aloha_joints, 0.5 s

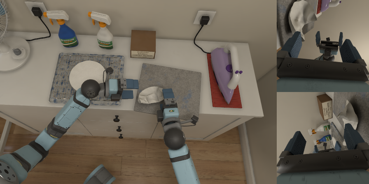R joints 48 4 -61 90 20 -37 -66, 633 182 930, 59 76 -25, -15 -20 -97, 94. L joints 3 20 8 120 65 -56 -124, 566 311 916, 77 -60 -20, 16 -12 98, 94. Torso joints 216. Camera 327 54 1703, 29 27 -92, 73 -68 3
[0.057, 0.350, 0.140, 2.099, 1.133, -0.976, -2.160, 1.00, 0.833, 0.070, -1.060, 1.576, 0.357, -0.637, -1.157, 1.00, 0.216]

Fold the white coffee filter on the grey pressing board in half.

[0.077, 0.257, 0.050, 2.058, 1.091, -0.860, -2.223, 1.00, 0.781, -0.109, -1.029, 1.319, 0.179, -0.378, -1.148, 1.00, 0.216]
